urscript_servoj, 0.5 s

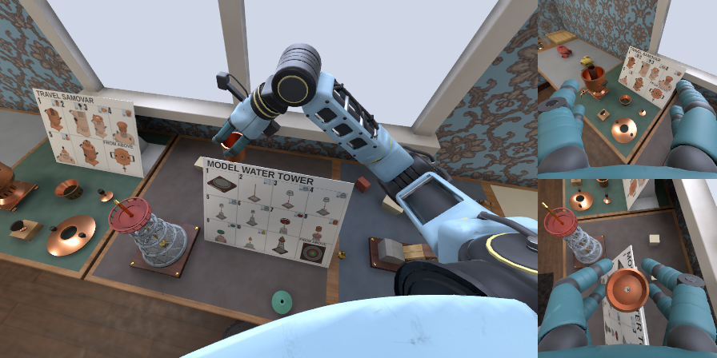R joints 48 32 -36 118 60 -88 97, 496 -48 384, 40 50 -77, 79 -61 1, 33, tips 19 -25 131, 19 24 131, -19 32 132, -19 -33 132. L joints -10 51 51 127 55 -73 102, 471 501 508, 91 16 -38, 17 -98 0, 112, tips 19 66 131, 19 -66 131, -19 -66 131, -19 66 131. Torso joints 793. Base. Head -18 54. Camera 123 -21 723, 56 -18 -81, -31 -95 0
servoj([0.8384, 0.5501, -0.6361, 2.0665, 1.0472, -1.5401, 1.6957]) # right
rq_move(179) # right
set_thumb([0.019, -0.025, 0.131]) # right
set_index([0.019, 0.024, 0.131]) # right
set_middle([-0.019, 0.032, 0.132]) # right
set_ring([-0.019, -0.033, 0.132]) # right
servoj([-0.1694, 0.8952, 0.8880, 2.2187, 0.9682, -1.2809, 1.7763]) # left
rq_move(0) # left
set_thumb([0.019, 0.066, 0.131]) # left
set_index([0.019, -0.066, 0.131]) # left
set_middle([-0.019, -0.066, 0.131]) # left
set_ring([-0.019, 0.066, 0.131]) # left
set_torso([0.793])
set_base([0.000, 0.000, 0.0000])
set_head([-0.3150, 0.9426])

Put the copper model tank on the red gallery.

servoj([0.9756, 0.2125, -0.8625, 1.9667, 0.8859, -1.5799, 1.8585]) # right
set_index([0.019, 0.025, 0.131]) # right
set_middle([-0.019, -0.012, 0.113]) # right
set_ring([-0.019, 0.012, 0.114]) # right
servoj([-0.1693, 0.8943, 0.8892, 2.2190, 0.9701, -1.2810, 1.7747]) # left
set_head([-0.3151, 0.9411])
